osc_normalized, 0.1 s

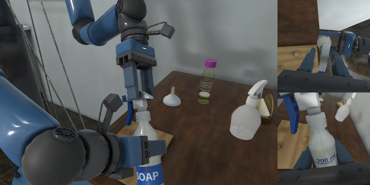R 591 -88 140, 21 83 -52, 90 5 43, 56. L 541 -36 238, 39 -47 -79, -26 -88 40, 44. Base. Camera 721 -364 444, -44 77 -47, 87 49 0

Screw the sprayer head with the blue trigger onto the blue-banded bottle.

[0.000, 0.000, 0.000, 0.000, 0.000, 0.000, -0.02, -0.017, 0.013, 0.026, -0.072, 0.069, 0.126, 0.06, 0.000, 0.000, 0.000]
